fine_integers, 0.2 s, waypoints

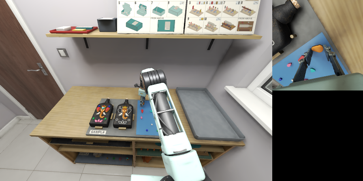R 659 111 43, -1 1 -100, 95 -32 -1, 47. Base. Camera 5 139 733, 77 4 -64, 5 -100 0
65875,11114,4312,-25469,-18189,38,4705,0,0,0

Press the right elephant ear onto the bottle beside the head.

65875,11114,4912,-25309,-18410,40,4153,9,39,-5
